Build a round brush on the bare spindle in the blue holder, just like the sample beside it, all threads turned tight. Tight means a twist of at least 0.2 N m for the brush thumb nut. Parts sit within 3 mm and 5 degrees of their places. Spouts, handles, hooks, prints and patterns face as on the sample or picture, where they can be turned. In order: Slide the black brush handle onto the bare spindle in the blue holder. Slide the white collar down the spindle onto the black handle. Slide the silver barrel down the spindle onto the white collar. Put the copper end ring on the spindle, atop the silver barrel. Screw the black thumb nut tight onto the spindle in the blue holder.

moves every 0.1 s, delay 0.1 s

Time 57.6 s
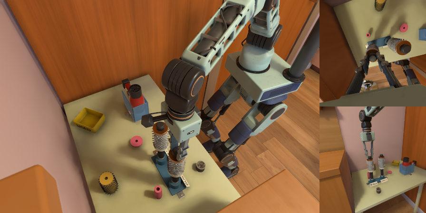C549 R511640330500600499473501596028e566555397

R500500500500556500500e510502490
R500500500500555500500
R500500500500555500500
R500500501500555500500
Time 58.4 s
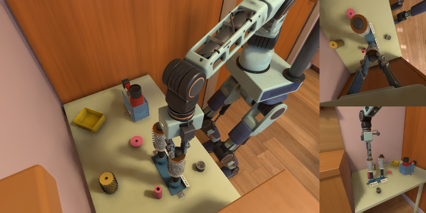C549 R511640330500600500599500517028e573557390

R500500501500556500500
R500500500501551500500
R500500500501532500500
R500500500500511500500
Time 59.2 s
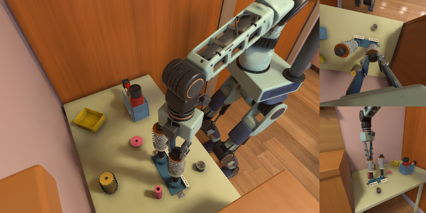C549 R511641330500600499580500440028e576558388

R500500500500478500500
R500500500500457500500
R500500500500447500500
R500500500500445500500
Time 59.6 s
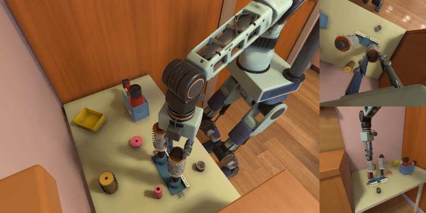C549 R511641330500600500595500468038e575558389

R500500500500444500500
R500500500500444500500
R500500500500445500500
R500499500500445499500
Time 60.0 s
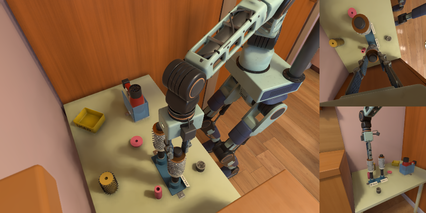C549 R511641330500600500581500558038e570556393

R500500500500446499500
R500500500500446500500
R500500500500446500500
R500500500500446500500
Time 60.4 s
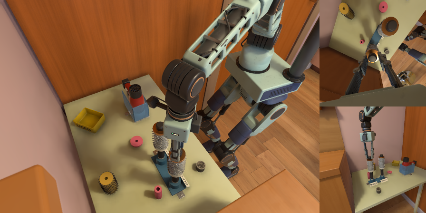C549 R511640330500600500512500599038e566555396

R500500500500445500500
R500500500500444499500e494500505
R500500500500445499500
R500501500500446500500
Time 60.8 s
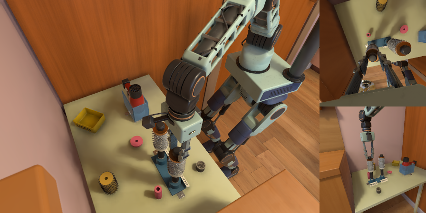C549 R511640330500600500442500581038e564555398

R500500500500444500500
R500500500500445500500
R500500500500445500500
R500500500500445499500
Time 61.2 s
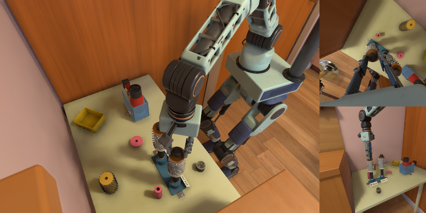C549 R511641330500600500400500501038e560555402

R500500500500445499500
R500500500499445500500
R501500500499446500500
R500499500500445500500
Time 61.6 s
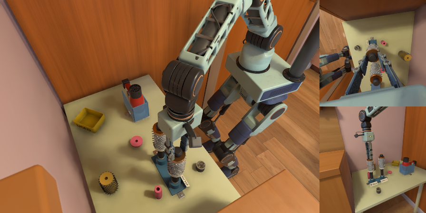C549 R511641330500600500432500427038e555556405

R499500499500445500500
R500500500500445500500
R500500501500445500500
R500500500500445500500
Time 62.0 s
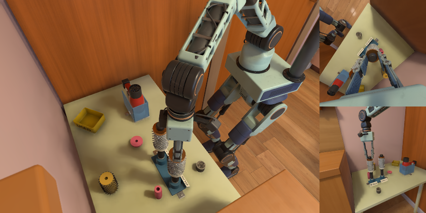C549 R511640330500600500509500400038e551558407

R500500499500446500500
R500501500500449500462
R500501500499469500500
R500500500499495500500
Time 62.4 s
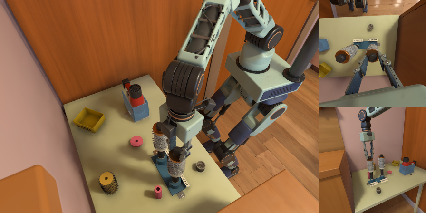C549 R511641330500600500571500430035e548559408

R500499500500523500500
R500500500500544500500
R500500500500554500500
R500500500500555500500
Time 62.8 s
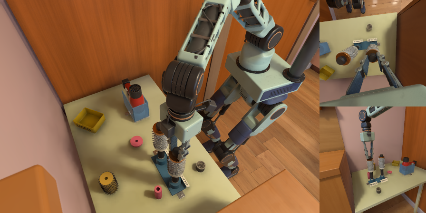C549 R511641330500600500541500409028e551558408

R500500500500555500500
R500500500500555500500
R500500500500555500500
R500500500500555500500
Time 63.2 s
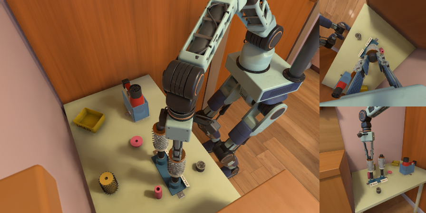C549 R511641330500600500460500408028e555556405

R500500500500555500500
R500500500500556500500
R500500500500555500500
R500500500500554500500
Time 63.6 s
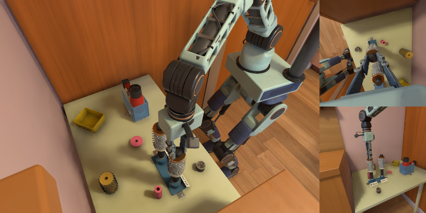C549 R511641330500600500405500468028e559555402

R500500500500555500500
R500500500500555500500
R500500500500555500500
R500500500500554500500
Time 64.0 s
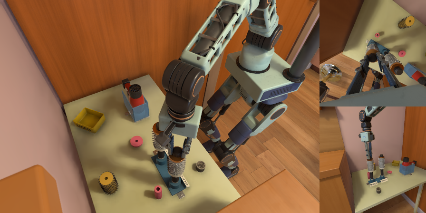C549 R511641330500600499413500549028e562555399

R500500500500555500500
R500500500500555500500
R501500500500554500500
R501500500500554500500
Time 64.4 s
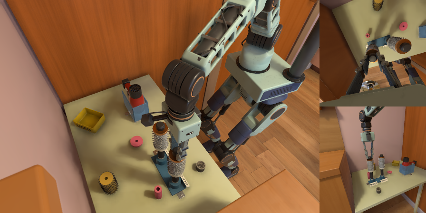C549 R511641330500600499469501595028e565555397

R500500500500555500500
R500500500500555500500
R500500500500555500500
R500500500500555500500
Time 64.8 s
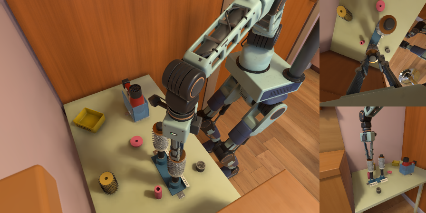C549 R511641330500600499548501587028e569555394

R500500500500555500500
R500500500500555500500
R500500500500555500500
R500500500501555500500e510506490
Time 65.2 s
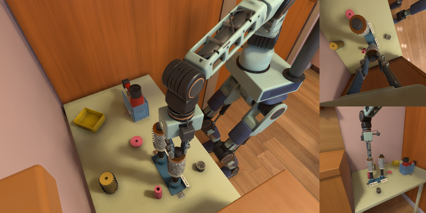C549 R511641330500600499597500523028e572556391

R500500500501555500500
R501500501500551500500
R500500501500532500500
R500500500501511500500
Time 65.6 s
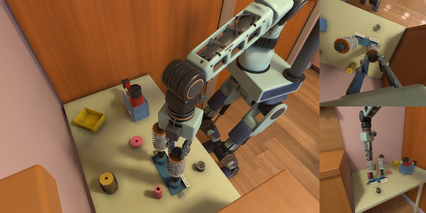C549 R511641330500600499580499440028e576558387

hold
R500500501500500500500
hold
R500500500
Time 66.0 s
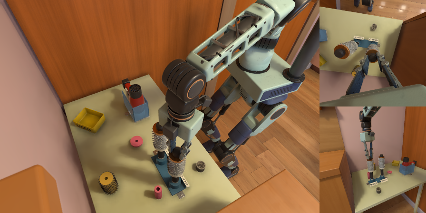C549 R511641330500600499577499437028e576558387

R500500500501500500510
R500500500500501500500
R500500500500498500500
R500499500500478500500
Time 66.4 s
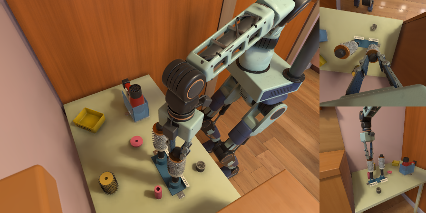C549 R511641330500600499577499436038e576558387

R500500500500457500500
R500500500500448500500
R500500500500446500500
R500499500500446500500
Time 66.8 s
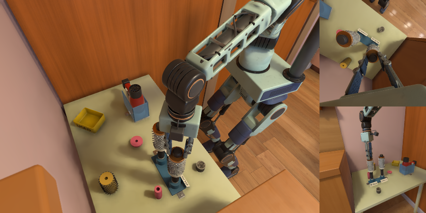C549 R511641330500600500600500496038e573557390

R500500500500445500500
R500500500500444500500
R500500500500446500500
R500500500500445499500
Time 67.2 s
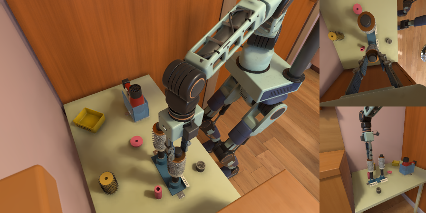C549 R511641330500600500578500563038e570556393

R500500500500445499500
R500500500500445500500
R500500500500446500500
R500500500500446500500
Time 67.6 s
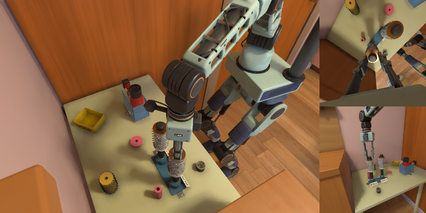C549 R511641330500600500494500600038e566555397

R500500500500446500500
R500500500500446499500
R500500500500445499500
R500500500500445500500
